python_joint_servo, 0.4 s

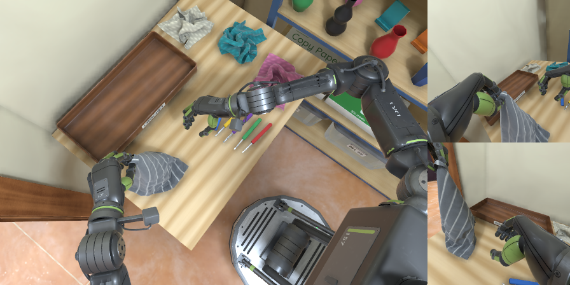R joints 68 46 -71 104 54 -46 67, 561 -79 122, 8 54 -84, 99 8 14, 31, tips 15 24 124, 21 70 125, 4 70 125, -13 71 121, -27 72 109. L joints 75 42 -53 90 81 -57 19, 598 110 259, 12 -46 -88, -85 42 -33, 0, tips 16 -44 122, 21 -57 125, 4 -54 124, -12 -52 122, -27 -54 109. Torso joints 382. Base. Camera 375 97 933, 14 -21 -97, -81 -59 1
right.servo_j([1.183, 0.796, -1.238, 1.819, 0.941, -0.799, 1.170])
right.gripper.move(0.031)
right.move_thumb(0.015, 0.024, 0.124)
right.move_index(0.021, 0.070, 0.125)
right.move_middle(0.004, 0.070, 0.125)
right.move_ring(-0.013, 0.071, 0.121)
right.move_little(-0.027, 0.072, 0.109)
left.servo_j([1.304, 0.725, -0.924, 1.577, 1.414, -0.989, 0.333])
left.gripper.move(0.000)
left.move_thumb(0.016, -0.044, 0.122)
left.move_index(0.021, -0.057, 0.125)
left.move_middle(0.004, -0.054, 0.124)
left.move_ring(-0.012, -0.052, 0.122)
left.move_little(-0.027, -0.054, 0.109)
torso.move(0.382)
base.move(0.000, 0.000, 0.000)

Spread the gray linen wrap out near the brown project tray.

right.servo_j([1.117, 0.867, -1.191, 1.870, 0.981, -0.669, 1.259])
right.gripper.move(0.038)
right.move_thumb(0.015, 0.021, 0.124)
right.move_index(0.021, 0.074, 0.125)
right.move_middle(0.004, 0.073, 0.125)
right.move_ring(-0.013, 0.075, 0.121)
right.move_little(-0.027, 0.076, 0.109)
left.servo_j([1.393, 0.717, -0.908, 1.656, 1.352, -1.060, 0.509])
left.move_thumb(0.017, -0.051, 0.119)
left.move_index(0.020, -0.051, 0.123)
left.move_middle(0.004, -0.053, 0.123)
left.move_ring(-0.012, -0.053, 0.122)
left.move_little(-0.027, -0.053, 0.109)
